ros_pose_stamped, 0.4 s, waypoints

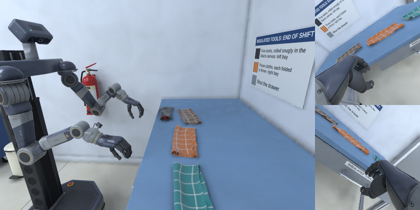R 569 -198 819, 42 0 -91, 91 0 42, 41, tips 15 19 125, 21 74 126, 4 75 125, -13 75 122, -27 77 109. L 549 154 882, 17 -14 -98, -99 0 -17, 34, tips 14 -23 124, 21 -71 125, 4 -72 125, -13 -72 122, -27 -74 109. Base. Camera 825 -865 1282, -12 95 -30, 99 11 -4
right_pose: {position: {x: 0.5688, y: -0.1979, z: 0.8194}, orientation: {x: 0.690, y: 0.691, z: 0.153, w: 0.152}}
right_gripper: {position: 0.0409}
right_thumb: {thumb_x: 0.0150, thumb_y: 0.0190, thumb_z: 0.1246}
right_index: {index_x: 0.0213, index_y: 0.0744, index_z: 0.1258}
right_middle: {middle_x: 0.0040, middle_y: 0.0752, middle_z: 0.1255}
right_ring: {ring_x: -0.0127, ring_y: 0.0750, ring_z: 0.1216}
right_little: {little_x: -0.0271, little_y: 0.0770, little_z: 0.1093}
left_pose: {position: {x: 0.5493, y: 0.1537, z: 0.8819}, orientation: {x: -0.698, y: 0.708, z: -0.109, w: 0.011}}
left_gripper: {position: 0.0339}
left_thumb: {thumb_x: 0.0144, thumb_y: -0.0226, thumb_z: 0.1243}
left_index: {index_x: 0.0212, index_y: -0.0713, index_z: 0.1254}
left_middle: {middle_x: 0.0041, middle_y: -0.0716, middle_z: 0.1252}
left_ring: {ring_x: -0.0126, ring_y: -0.0721, ring_z: 0.1216}
left_little: {little_x: -0.0275, little_y: -0.0740, little_z: 0.1093}
base: {forward: 0.0000, left: 0.0000, turn_left: 0.000}

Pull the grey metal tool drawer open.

right_pose: {position: {x: 0.6142, y: -0.1926, z: 0.7361}, orientation: {x: 0.690, y: 0.691, z: 0.153, w: 0.153}}
right_gripper: {position: 0.0331}
right_thumb: {thumb_x: 0.0151, thumb_y: 0.0219, thumb_z: 0.1247}
right_index: {index_x: 0.0213, index_y: 0.0714, index_z: 0.1249}
right_middle: {middle_x: 0.0040, middle_y: 0.0716, middle_z: 0.1250}
right_ring: {ring_x: -0.0127, ring_y: 0.0720, ring_z: 0.1216}
right_little: {little_x: -0.0271, little_y: 0.0745, little_z: 0.1093}
left_pose: {position: {x: 0.5493, y: 0.1536, z: 0.8817}, orientation: {x: -0.698, y: 0.708, z: -0.109, w: 0.011}}
left_thumb: {thumb_x: 0.0145, thumb_y: -0.0223, thumb_z: 0.1243}
left_index: {index_x: 0.0211, index_y: -0.0714, index_z: 0.1253}
left_middle: {middle_x: 0.0042, middle_y: -0.0709, middle_z: 0.1252}
left_ring: {ring_x: -0.0125, ring_y: -0.0721, ring_z: 0.1216}
left_little: {little_x: -0.0275, little_y: -0.0738, little_z: 0.1094}
base: {forward: 0.0002, left: 0.0001, turn_left: 0.000}
